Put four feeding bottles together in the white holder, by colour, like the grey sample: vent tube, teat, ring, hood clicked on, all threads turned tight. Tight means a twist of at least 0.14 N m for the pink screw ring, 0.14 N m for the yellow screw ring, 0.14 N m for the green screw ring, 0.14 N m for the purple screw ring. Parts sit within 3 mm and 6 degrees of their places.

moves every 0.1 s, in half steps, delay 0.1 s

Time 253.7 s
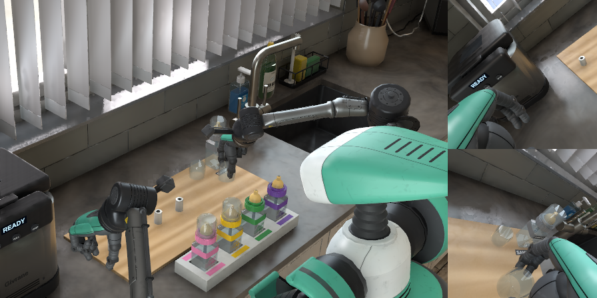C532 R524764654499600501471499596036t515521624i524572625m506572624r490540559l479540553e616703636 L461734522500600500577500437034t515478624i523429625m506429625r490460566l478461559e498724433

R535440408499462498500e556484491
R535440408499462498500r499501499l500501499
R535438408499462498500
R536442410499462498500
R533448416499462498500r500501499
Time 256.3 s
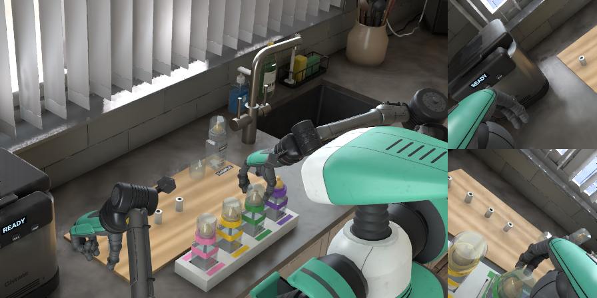C532 R539754614499600501424498565039t513519624i524573625m506573624r490543555l478542550e636704635 L461734522500600500577500437034t515478624i523429625m506429625r490460566l478461559e498724433

R502498499t500499500i500501500m500501500
R503496498i500501500m500501500
R502496499t500499500i500502500m500502500
Rt500499500i500502500m500502500
Rt500495499i500506500m500506500r500499502l500499501
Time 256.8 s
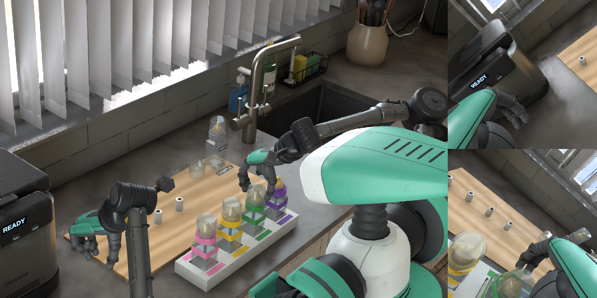C532 R540753614500600500424500565044t513516624i524575625m506575624r490543555l478542550e636703634 L461734523500600500577500437034t515478624i523429625m506429625r490460566l478461559e498725433

Rt501495500i500506500m500506501r500497503l500499503
Rt502497500i500504500r500499505l501497504
R502496499t502499501i500502501r500499504l501499506
R502482499t501498500i500503500m500503500r500500507l501499503
R499462503m500503500r500499505l500500502
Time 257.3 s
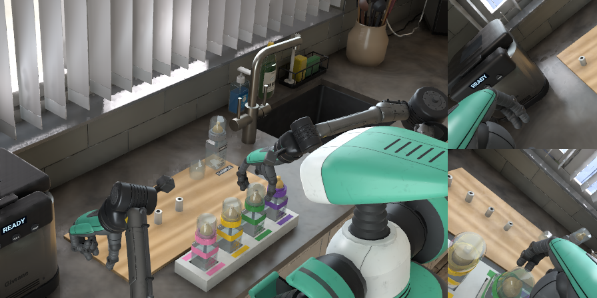C532 R540753614500600500424500565055t515512624i524581625m506581625r490541560l478539555e636703634 L461734523500600500577500437034t515478624i523429625m506429625r490460566l478461559e498724433

R492442514502500499500t500498500r500500504l500500502
R483436529r500500502
R470466554503500498500
R458504577506500494500l501500502e474496504
R451530589506500494500e466500507
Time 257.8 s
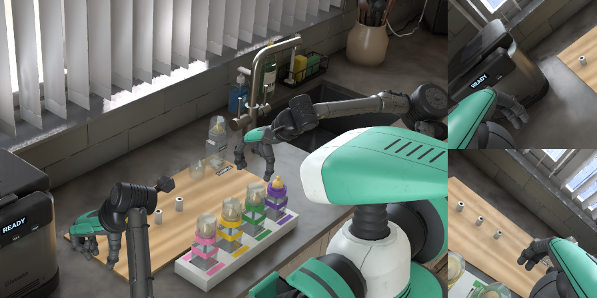C532 R535742622502600502424500565060t515509624i524584625m506584625r490540566l478539558e633700634 L461734522500600500577500437034t515478624i523429625m506429625r490460566l478461559e498724433

R450536590507500496500e465504508
R453538588507500496500e460508508
R453538588509500495500e458508507
R453536588507500496500e452508506
R451538589507500496500
